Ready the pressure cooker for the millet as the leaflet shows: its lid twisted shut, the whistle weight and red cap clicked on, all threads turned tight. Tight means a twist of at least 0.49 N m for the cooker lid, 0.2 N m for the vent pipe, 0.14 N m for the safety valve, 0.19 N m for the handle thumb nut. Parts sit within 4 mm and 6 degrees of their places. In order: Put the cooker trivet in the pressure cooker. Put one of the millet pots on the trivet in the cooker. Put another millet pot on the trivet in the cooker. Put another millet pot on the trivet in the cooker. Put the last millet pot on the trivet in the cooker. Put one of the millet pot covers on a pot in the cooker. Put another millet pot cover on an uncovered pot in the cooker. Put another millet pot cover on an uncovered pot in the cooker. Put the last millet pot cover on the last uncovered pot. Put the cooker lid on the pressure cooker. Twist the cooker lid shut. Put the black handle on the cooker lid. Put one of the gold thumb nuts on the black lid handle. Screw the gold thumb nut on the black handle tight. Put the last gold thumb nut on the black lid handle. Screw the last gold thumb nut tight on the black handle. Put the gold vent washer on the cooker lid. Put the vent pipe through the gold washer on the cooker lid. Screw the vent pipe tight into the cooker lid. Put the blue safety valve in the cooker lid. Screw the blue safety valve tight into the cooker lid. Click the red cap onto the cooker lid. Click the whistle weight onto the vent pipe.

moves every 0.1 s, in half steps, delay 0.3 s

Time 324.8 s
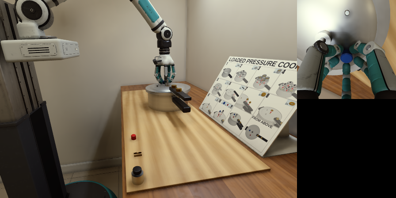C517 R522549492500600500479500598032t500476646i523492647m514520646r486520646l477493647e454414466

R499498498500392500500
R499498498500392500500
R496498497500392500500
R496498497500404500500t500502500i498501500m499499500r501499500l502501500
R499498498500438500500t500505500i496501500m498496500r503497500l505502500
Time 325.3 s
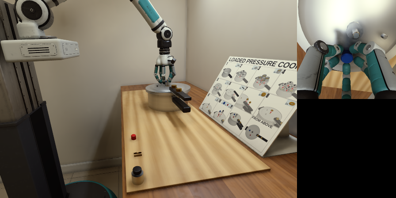C517 R522549492500600500406500535032t500476646i523492647m514520646r486520646l477493647e455414466

R499498498500474500500i495501500
R499498498500492500500t500505500i495501500m498496500r503496500l505501500
Ri496501500m497496500r502496500l504501500
Rt500502499i497501498m498498499r501498499l503501498
Rt500505497i492503495m495494496r504494496l507502496
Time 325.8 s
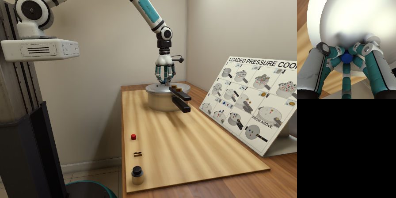C517 R522549492500600499401500487024t500481647i519494647m512517647r488517647l482494647e455414466

R498498496502514499500i491503495m495493495l508503495
R498496496502554499500t500505497r504494496
R499496498500590500500i492503496l507502496
R499496498500604500500t500505497r505494496l508502496
R497496499500606500500t500507497i490504495m493493495r506493496l510502495
R497496499500608500500t500507496i489504494m492492494r506492495l511502494
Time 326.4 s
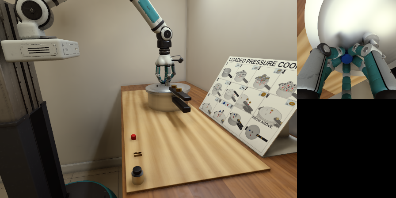C517 R522549491500600500401500513022t500482646i517494646m512515646r489516646l482495646e455414466

R497496499500608500500
R499496498500606500500i489505494
R499494498500606500500
R499494498499608498500
R499496498501608497500
